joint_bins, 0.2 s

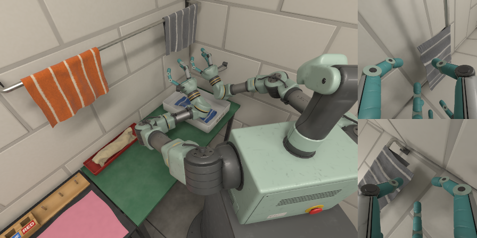R joints 86 1 -125 58 -25 -84 0, 752 62 1118, 75 36 56, 50 24 -83, 66, tips 0 -41 146, 36 20 147, -35 21 147. L joints 61 30 -80 104 -20 -118 -55, 627 204 1138, 75 36 56, -50 -24 83, 66, tips 0 41 147, 35 -20 146, -35 -21 147. Torso joints 349. Base. Camera -196 307 1625, 69 -9 -72, -15 -99 -3

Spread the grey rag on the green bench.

128 127 128 126 128 129 128 118 128 128 128 128 128 128 128 128 128 128 129 128 128 128 128 128 118 128 128 128 128 128 128 128 128 128 128 128 128 128
